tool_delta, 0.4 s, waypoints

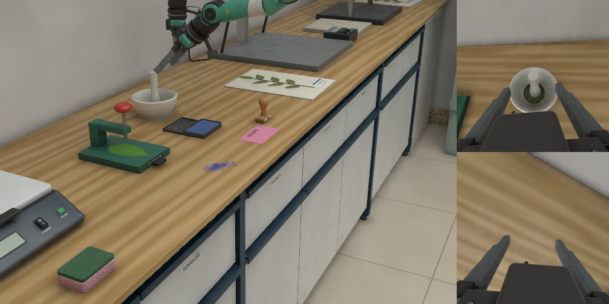R -183 576 2129, 0 100 0, 14 0 99, 80. L -197 510 1785, -64 71 29, 41 0 91, 80. Base. Camera 679, -1 41 91, 100 1 0

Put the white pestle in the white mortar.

R500500500500500500500 L509500451500502500500 B500500500
